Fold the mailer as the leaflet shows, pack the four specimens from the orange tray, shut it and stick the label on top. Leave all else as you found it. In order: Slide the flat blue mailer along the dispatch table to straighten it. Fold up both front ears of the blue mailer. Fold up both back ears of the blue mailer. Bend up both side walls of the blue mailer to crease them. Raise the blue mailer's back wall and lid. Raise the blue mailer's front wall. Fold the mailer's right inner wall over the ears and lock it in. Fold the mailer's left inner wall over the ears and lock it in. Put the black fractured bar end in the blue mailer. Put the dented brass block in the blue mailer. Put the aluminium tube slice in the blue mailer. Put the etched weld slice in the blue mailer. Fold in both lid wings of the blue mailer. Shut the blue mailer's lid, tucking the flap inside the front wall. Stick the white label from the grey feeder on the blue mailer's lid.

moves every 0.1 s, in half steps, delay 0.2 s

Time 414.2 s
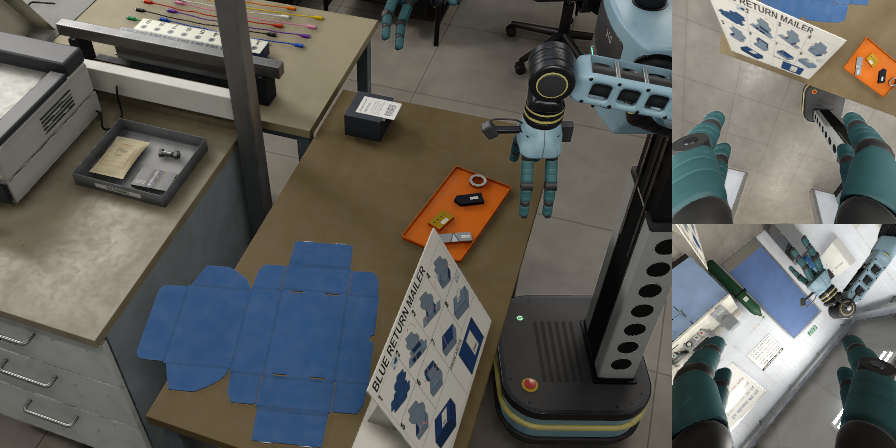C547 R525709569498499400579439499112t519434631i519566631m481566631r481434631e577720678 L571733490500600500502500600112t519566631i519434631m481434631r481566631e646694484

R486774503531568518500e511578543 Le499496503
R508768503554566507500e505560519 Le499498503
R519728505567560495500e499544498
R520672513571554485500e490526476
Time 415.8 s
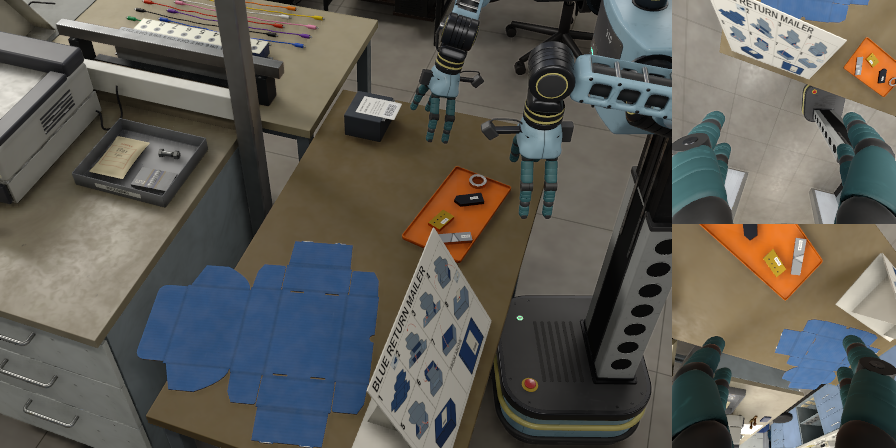C547 R543792605482598489521493402112t519434631i519566631m481566631r481434631e579751682 L571733489500600500502500600112t519566631i519434631m481434631r481566631e646694485

R540496540516496474500e504514499
R523496525510498483500e500508496
R510496513
hold
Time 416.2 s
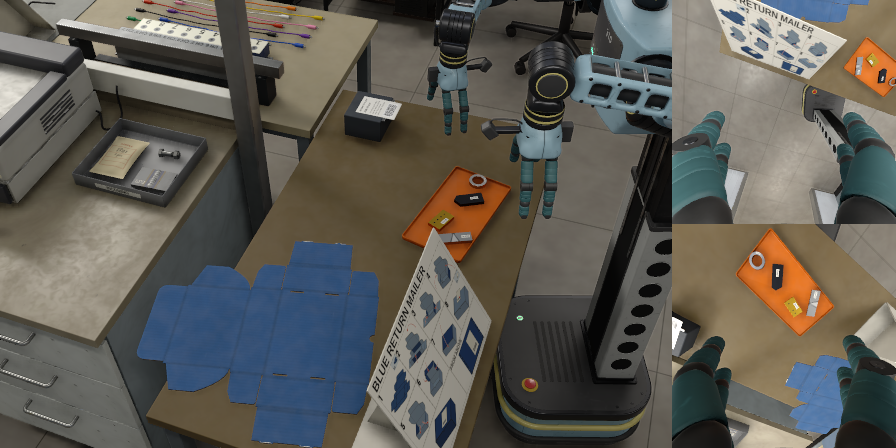C547 R552793613499600499524500403112t519434631i519566631m481566631r481434631e580754683 L571733489500600500502500600112t519566631i519434631m481434631r481566631e646694485

hold
hold
hold
hold
R503498503
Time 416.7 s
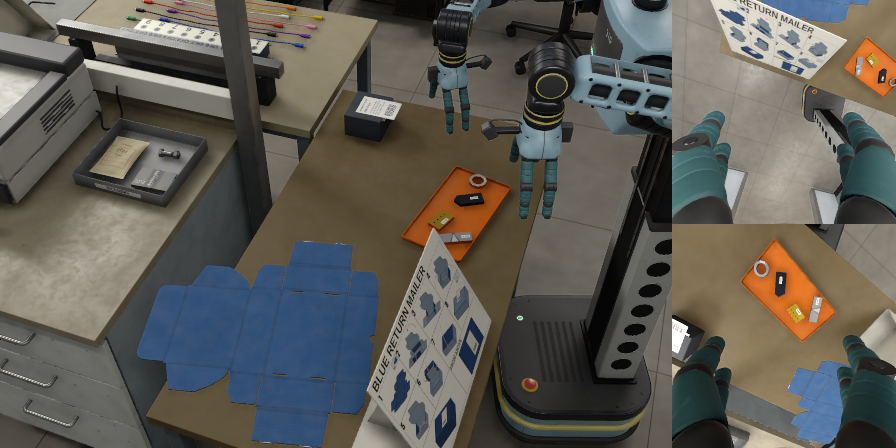C547 R552792614501600500524500403112t519434631i519566631m481566631r481434631e580754683 L571733489500600500502500600112t519566631i519434631m481434631r481566631e646694485

hold
R504498505
hold
hold
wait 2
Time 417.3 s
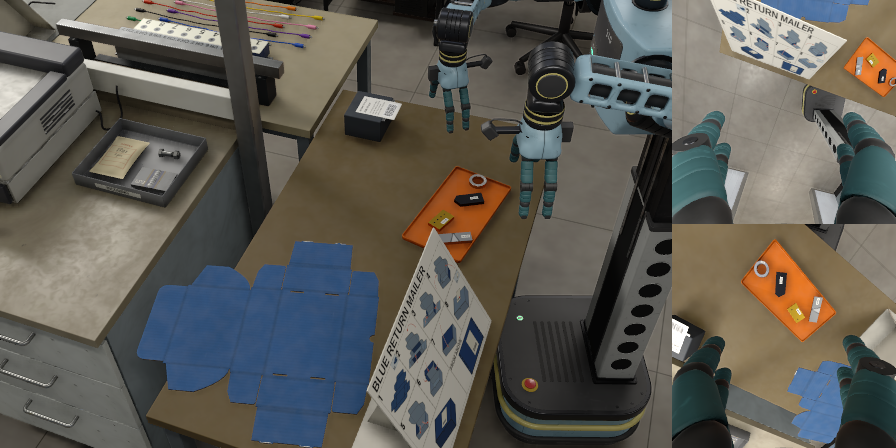C547 R552792614501600500524500403112t519434631i519566631m481566631r481434631e580754683 L571733489500600500502500600112t519566631i519434631m481434631r481566631e646694485

L501500504
L499512513506502500500
L495532530519506499500e489514489
L490556556536510499500e484524481
L485578583555514498500e479536474
L485594615573514495500e472550466
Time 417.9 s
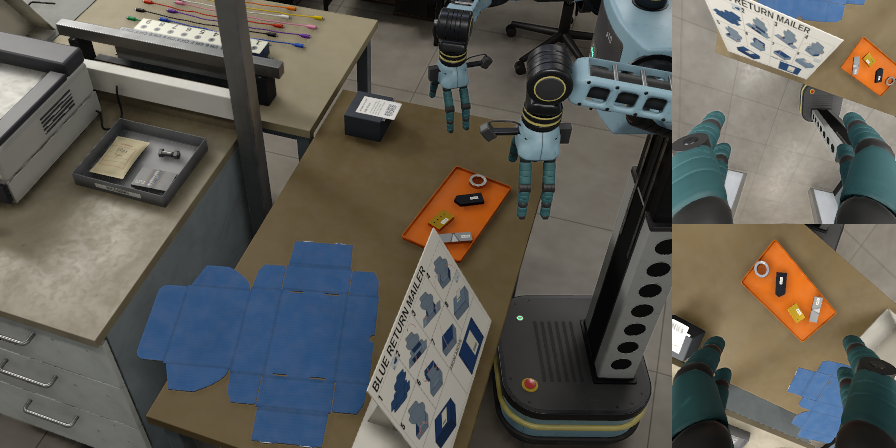C547 R552792614500600500523500403112t519434631i519566631m481566631r481434631e580754683 L571736492501600506504494600112t519566631i519434631m481434631r481566631e645696483

R503500501 L486598645592510494500e466564462
L491592673608502490500e462580459
L493572694623490486500e460598458
L490548704632474476500e459612460
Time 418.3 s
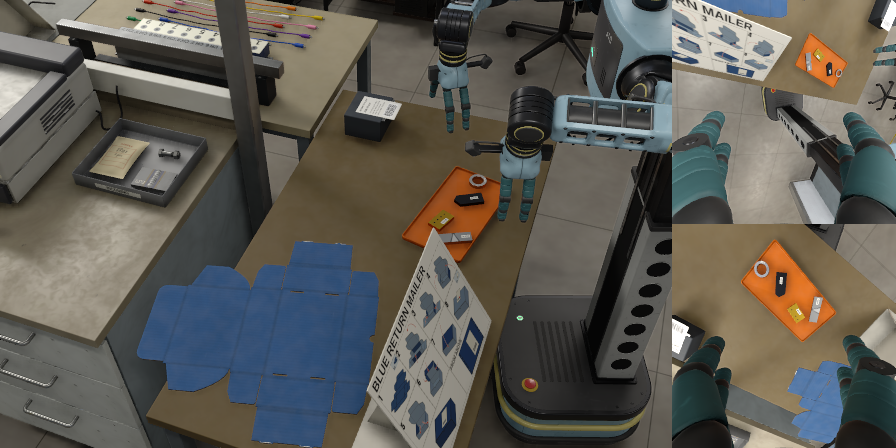C547 R552792614500600500523500403112t519434631i519566631m481566631r481434631e580754683 L568754517507584554510445583112t519566631i519434631m481434631r481566631e640705477

L475520699636452464500e460624469
L447504676630430442500
L410500638612412419500
L382512594586404397500
